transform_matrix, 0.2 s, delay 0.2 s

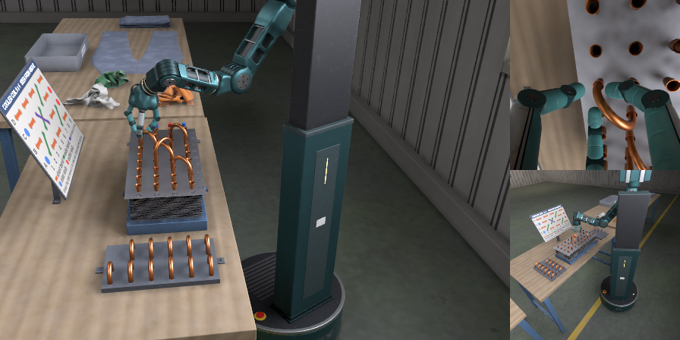R 174 527 181, 17 10 -98, -88 -43 -20, 29, tips 0 -23 152, 20 11 152, -20 11 152. Base. Camera -1284 1243 869, 68 -57 -46, -62 -78 3
matrix: 0.441 -0.881 0.171 0.174 -0.897 -0.430 0.100 0.527 -0.015 -0.198 -0.980 0.181; gripper: 0.029; thumb: 0.000 -0.023 0.152; index: 0.020 0.011 0.152; middle: -0.020 0.011 0.152
base: 0.000 0.000 0.000

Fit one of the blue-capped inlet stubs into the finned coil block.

matrix: 0.417 -0.895 0.159 0.200 -0.908 -0.405 0.107 0.490 -0.031 -0.189 -0.981 0.206
